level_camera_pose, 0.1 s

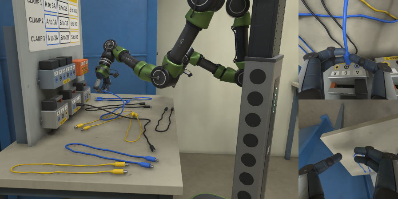R 145 324 1617, -38 92 8, -22 0 -97, 26, tips 0 -22 129, 12 21 131, -12 21 131. L -247 309 1348, -13 98 13, -37 7 -92, 6, tips 0 10 127, 12 -13 130, -12 -13 131. Base. Camera 405, 0 25 97, 100 -1 0
R536581654462592508478500403026t500500500i500500500m500500500 L438577587487598513463507408006t500500500i500500500m500500500 B500500500

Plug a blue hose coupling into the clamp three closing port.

R536581654462592509478500403026i500501500m500501500 L432582584484598509476505403000t500492496i500507496m500510495
